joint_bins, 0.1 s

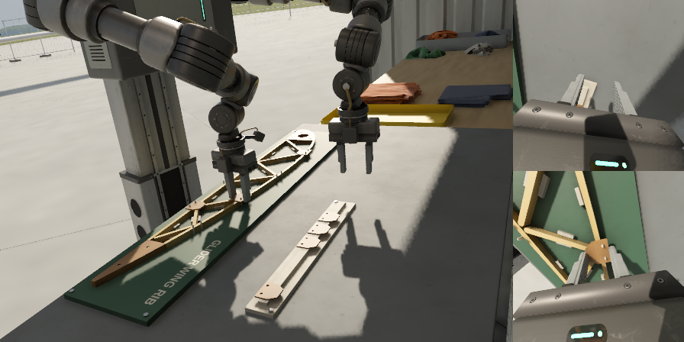R joints 71 -12 -124 109 -68 -27 -66, 257 3 36, 0 0 -100, 99 12 0, 38. L joints 77 26 -107 96 -69 -14 91, 480 194 83, 0 0 -100, 93 38 0, 51. Torso joints 908. Base. Camera 1078 -646 498, -70 61 -36, 69 71 -13

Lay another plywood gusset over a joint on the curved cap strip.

128 128 128 128 128 128 127 123 128 128 128 128 128 128 128 118 128 128 128 128
